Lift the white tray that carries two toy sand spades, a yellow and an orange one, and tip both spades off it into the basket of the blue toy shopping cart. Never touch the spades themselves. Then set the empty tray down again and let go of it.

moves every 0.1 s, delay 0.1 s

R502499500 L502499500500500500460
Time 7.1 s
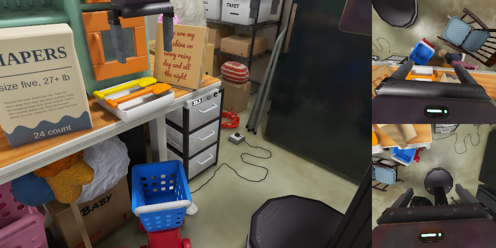C532 R563533465500600500574500567110e633424477 L478541383500600500426500433110e534450337

L502500501500502500460
L502501502500505500460
L503503506501509501500
L504505510501515501460
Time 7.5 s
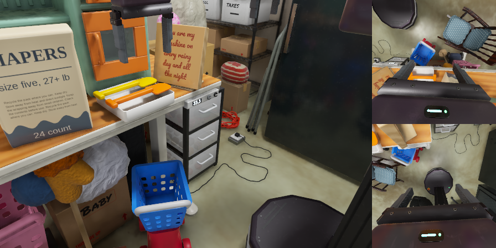C532 R563533465500600500574500567110e633424477 L479542384500600500423500437093e534450338

L504507513501522501460
L504509517501527501462
L504511519502529501500
L503513520503530501500
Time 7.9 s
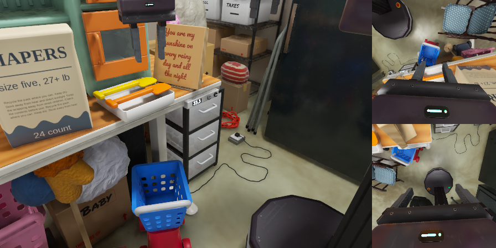C532 R563533465500600500574500567110e633424477 L480546391499600502405500467036e532450340

L501514522504530501500e489500515
L499514523504530500500e488500519
L496516524504530500500
L493518526505530499500
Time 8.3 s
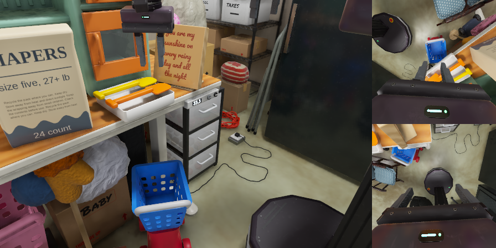C532 R563533465500600500574499567110e633424477 L479553401502600507401501513034e528450346

L490519528506530499500
R501500500 L488521529507529498500
L488520526506526497500
L488517523505522497500
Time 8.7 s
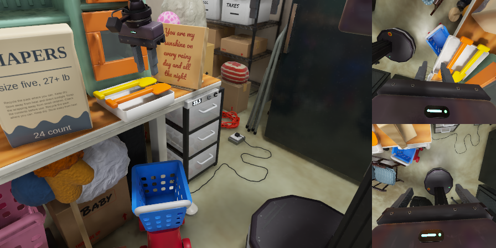C532 R563533465500600500574500567110e633424477 L474562413510599513417501555034e520453358

L491512517504516498500
L495507510503510499500
L499502505502505500500
hold
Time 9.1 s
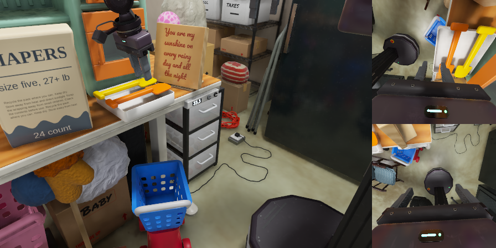C532 R563533465500600500574500567110e633424477 L470568420516597515431500572034e515457370

L501499500500500500500
hold
L501499500
R502502500 L501501500
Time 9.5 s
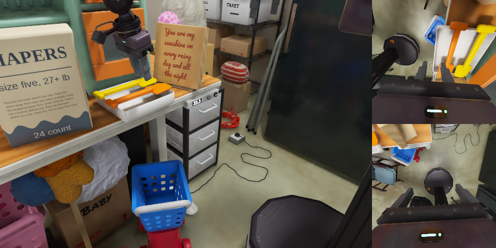C532 R563533465500600500574500567110e633424477 L470568420516597516431500573034e515457371

R502509500e497510500 L502508499e499510503
R502517500e497519500 L502516499e499518503
R502522500e497523500 L502521499e499523503
R501522500e497522500 L501521500e499523503
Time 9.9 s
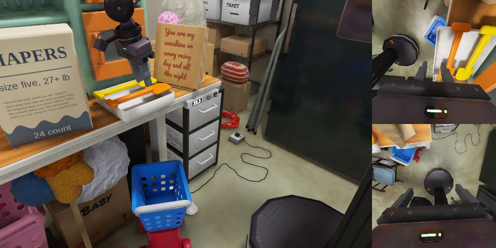C532 R563539465500600500574500567110e633428477 L470573420516597516431500573034e515461371

R501518500e498521500 L501518500e499522503
R502511499e500516499 L501510500e500515502
R502503499 L502502500
hold
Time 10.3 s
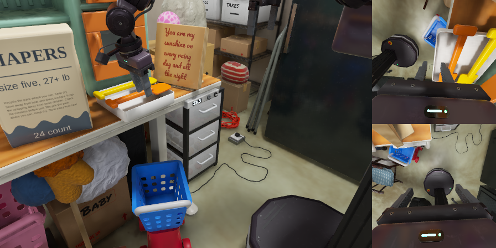C532 R563546465501600500574499567110e633437477 L469580420516597516431500572034e515469371

hold
hold
hold
L502502501501500499500
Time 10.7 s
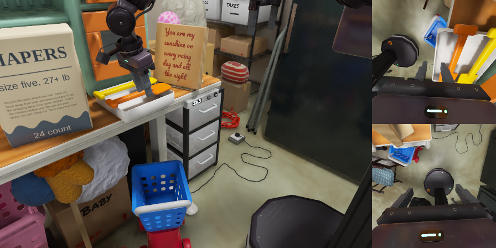C532 R563546465500600500574500567110e633437477 L470580420516597516431500572034e515469371

L503506502
L504513502502499498500
L504518504504499496500
L505521505505499495500
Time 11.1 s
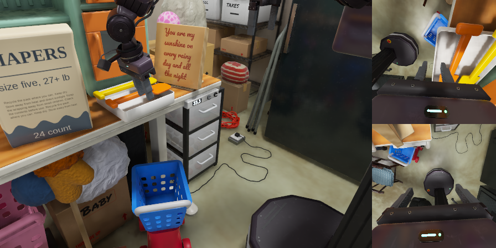C532 R563546465500600500574500567110e633437477 L470585421519596518431500572034e514472371

L505521504504500496500
L506519504504500497500
L506515504504500497500
L505510502
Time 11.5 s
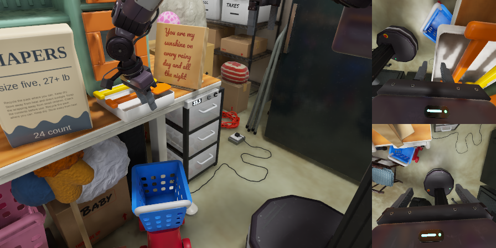C532 R563546465500600500574500567110e633437477 L472594423525594524430500572034e511480372

L503505501501500499500
L502502500
hold
hold
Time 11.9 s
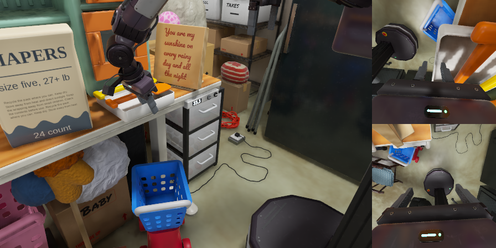C532 R563546465500600500574500567110e633437477 L473597424527593526430500572034e510483372

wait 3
L503498500
L503497500
hold
hold
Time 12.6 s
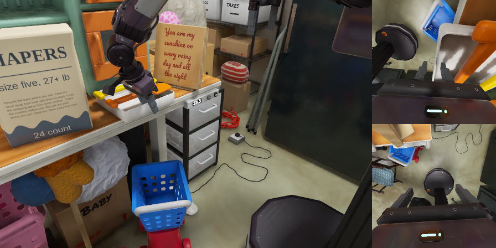C532 R563546465500600500574500567110e633437477 L473596424527593526430500572034e510482372

hold
L501499500500500500466
hold
hold
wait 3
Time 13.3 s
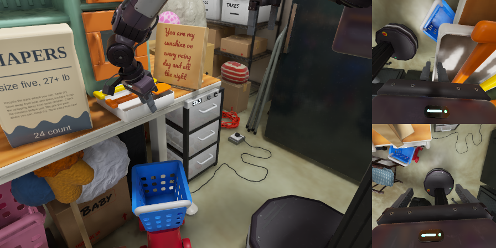C532 R563546465500600500574500567110e633437477 L473596424527593526430500572010e510482372

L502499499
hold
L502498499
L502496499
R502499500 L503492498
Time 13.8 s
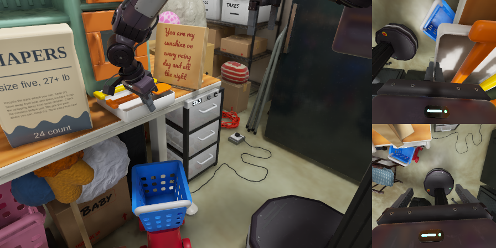C532 R563546465500600500574500567110e633437477 L473596423527593526430500572003e510482372

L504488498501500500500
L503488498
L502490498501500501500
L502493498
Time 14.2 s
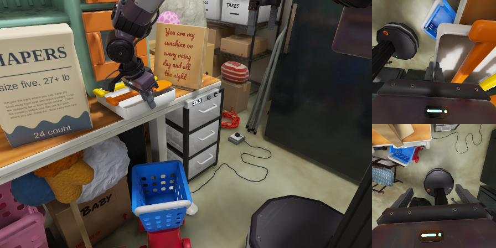C532 R563546465500600500574500567110e634437477 L474593423527593526430500572004e511480370

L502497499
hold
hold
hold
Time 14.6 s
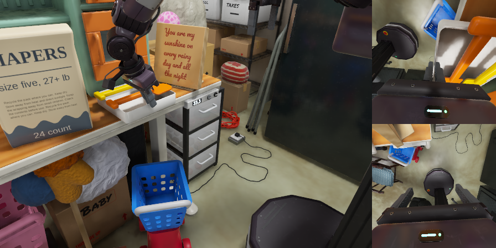C532 R563546465500600500574500567110e633437477 L474591422527593526430500572005e511479369

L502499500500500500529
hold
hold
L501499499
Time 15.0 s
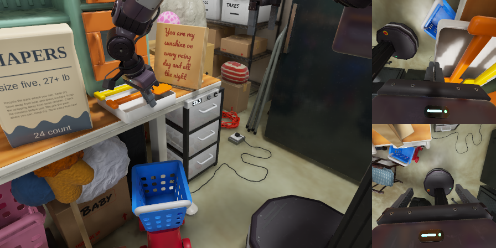C532 R563546465500600500574500567110e633437477 L474592422527593526430500572008e511479369

hold
hold
L502501500
L502506500
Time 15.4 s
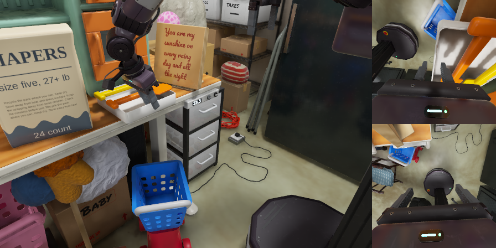C532 R563546465500600500574500567110e633437477 L474592422527593526430500572034e511479369

L501509500
L501510500
L501507500
L502503500
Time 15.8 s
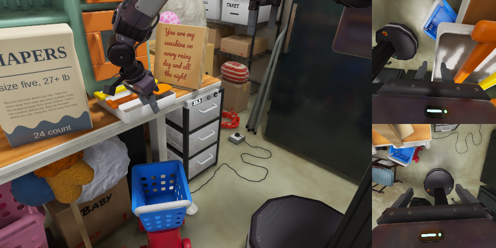C532 R563546465500600500574500567110e633437477 L474596422527593526430500572034e511482370

hold
hold
hold
L501499499500500500466
hold
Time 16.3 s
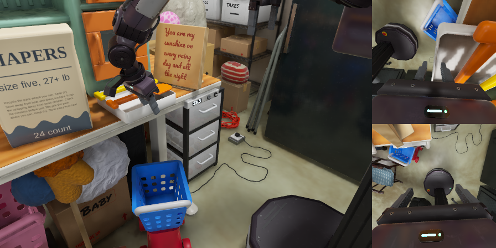C532 R563546465500600500574500567110e633437477 L474597422527593526430500572034e510482370

hold
L502498500
hold
hold
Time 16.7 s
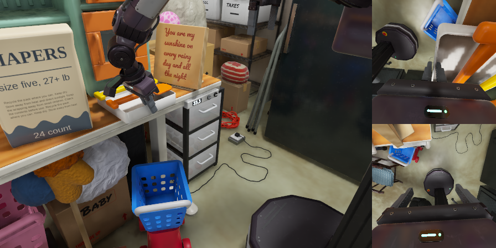C532 R563546465500600500574500567110e633437477 L474597422527593526430500572004e510482370

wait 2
L502498500
L502496499
L503492498
L504487497500501501500
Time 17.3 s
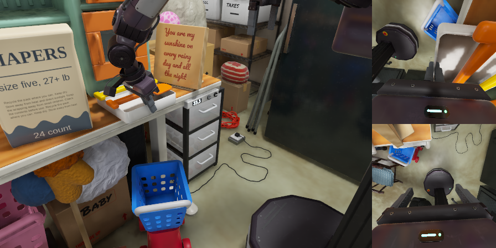C532 R563546465500600500574500567110e633437477 L474596422527593526430500572003e510482370

L504487497
L503489498
L502493499500500500500
hold
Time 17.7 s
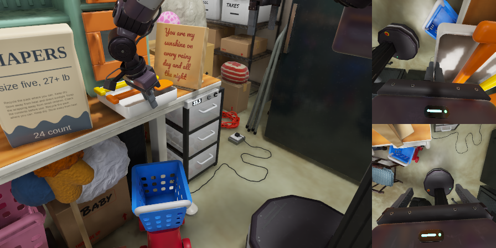C532 R563546465500600500574500567110e634437477 L475591421527593526431500572003e512479368

L501498500
hold
L502498500501500501500
hold
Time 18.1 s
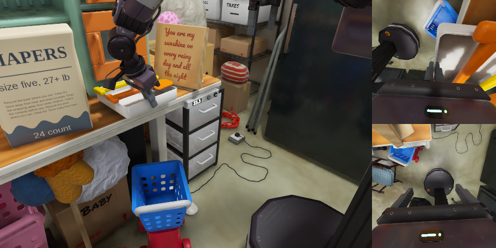C532 R563546465500600500574500567110e633437477 L475591421527593525431501572003e512478368

hold
L503498497
L507498494
L512498488
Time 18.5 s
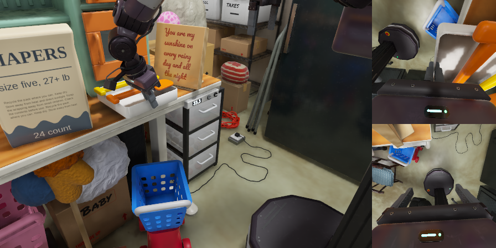C532 R563546465500600500574500567110e633437477 L476591420527593525431500572003e512478367

L518497482
L524497475500500500500
L528498470
L530498467
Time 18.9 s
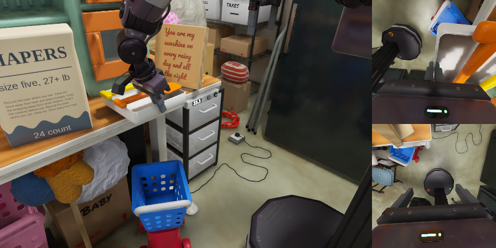C532 R563546465500600500574500567110e633437477 L484591411527593525431500572003e515476358

L532498467
L533498467500500499500e517490476
L532499467e517485483
L531504468499499500500
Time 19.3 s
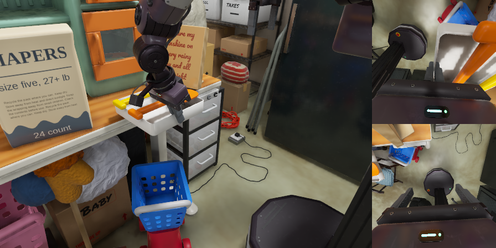C532 R563546465500600500574500567110e633437477 L497591396528593525431501572003e523474344

L531512471499498500500
L525524478500496500500
L518535487500495500500
L511543496500493500500
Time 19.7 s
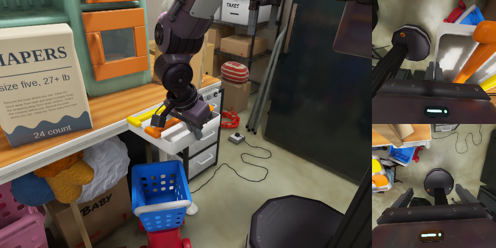C532 R563546465500600500574500567110e633437477 L509599386527593526428502569003e527471339

L505545502500492500500
L503545506500491501500
L502544510500489502500
L500545513500486502500
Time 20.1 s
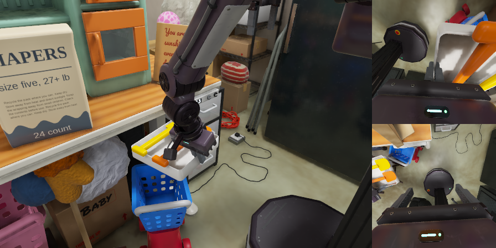C532 R563546465500600500574500567110e633437477 L511620387524593528419503559003e524490335

L498546514499484502500
L497545515499483502500
L496542517499482503500
L496540517498482503500
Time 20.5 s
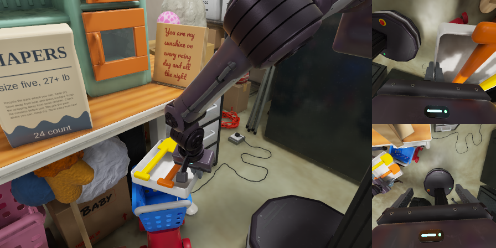C532 R563546465500600500574500567110e633437477 L510641393516594532407503537003e527515332

L495538517498482502500
L495538517498482502500
L495538516498482502500
L496537515498483502500
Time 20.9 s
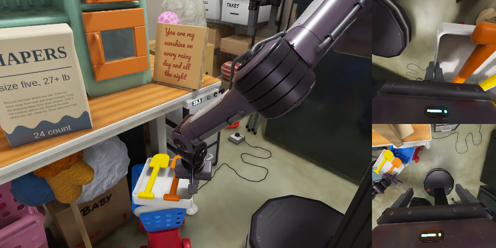C532 R563546465500600500574500567110e633437477 L508659401506595531401503510003e532535336

L496535514498484501500
L497529513498486501500
L497522510499489502500
L499514506499493502500
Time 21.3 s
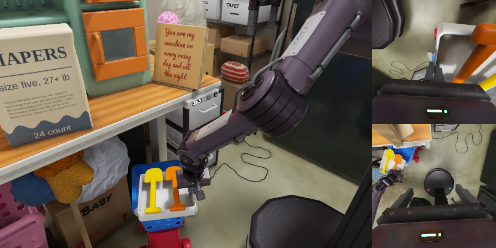C532 R563546465500600500574500567110e633437477 L506674407498596529401502486003e538551345

L500507503500496501500
L500502502500498501500
hold
hold
